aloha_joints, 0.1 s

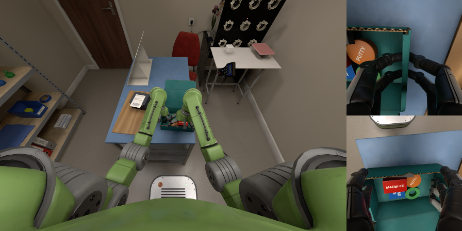R joints -18 -30 87 54 60 -136 -14, 438 -44 942, 1 16 -99, 7 98 16, 126, tips 18 -74 147, 18 74 146, -18 74 146, -18 -74 147. L joints -15 -2 52 57 49 -133 -30, 516 77 876, 2 0 -100, 7 100 0, 2, tips 19 10 143, 18 -8 141, -18 -8 142, -18 10 143. Torso joints 740. Base. Head 0 57. Camera 100 -1 1574, 54 0 -84, 0 -100 0
[-0.268, -0.042, 0.906, 0.989, 0.852, -2.317, -0.524, 0.02, 0.019, 0.010, 0.143, 0.018, -0.008, 0.141, -0.018, -0.008, 0.142, -0.018, 0.010, 0.143, -0.310, -0.530, 1.511, 0.945, 1.045, -2.372, -0.248, 1.00, 0.018, -0.074, 0.147, 0.018, 0.074, 0.146, -0.018, 0.074, 0.146, -0.018, -0.074, 0.147, 0.740, 0.000, 0.000, 0.000, 0.002, 0.998]

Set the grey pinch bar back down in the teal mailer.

[-0.266, -0.038, 0.892, 0.988, 0.843, -2.302, -0.536, 0.00, 0.019, -0.011, 0.131, 0.018, 0.022, 0.121, -0.018, 0.023, 0.122, -0.018, -0.023, 0.120, -0.311, -0.524, 1.489, 0.950, 1.033, -2.355, -0.261, 1.00, 0.018, -0.074, 0.146, 0.018, 0.074, 0.146, -0.018, 0.074, 0.146, -0.018, -0.074, 0.146, 0.740, 0.000, 0.000, 0.000, 0.001, 0.998]
